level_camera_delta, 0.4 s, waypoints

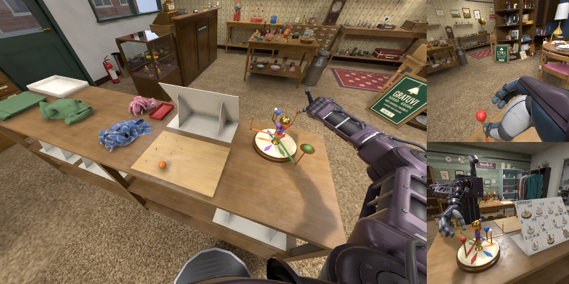R 429 394 564, -14 71 69, 98 -1 20, 32, tips 12 17 104, 20 62 105, 5 62 106, -8 34 55, -18 33 50. Base. Head -10 47. Camera 590, 0 73 68, 100 0 0

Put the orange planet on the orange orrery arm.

R501497494500500500501t500499500i500501500m500501500r500500500l500500500 B500500500
